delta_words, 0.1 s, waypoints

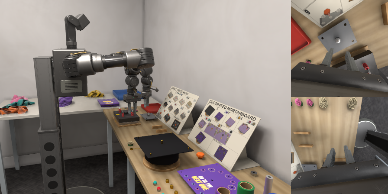R -85 444 1433, 0 100 0, -84 0 -55, 29. L 12 491 1758, -1 100 -1, -39 -1 -92, 38. Base. Camera 611, 0 23 97, 100 -1 0

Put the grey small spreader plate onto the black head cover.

R away 2 tipaway 0 L right 18 down 25 away 1 tipaway 1 ccw 2 B500500500
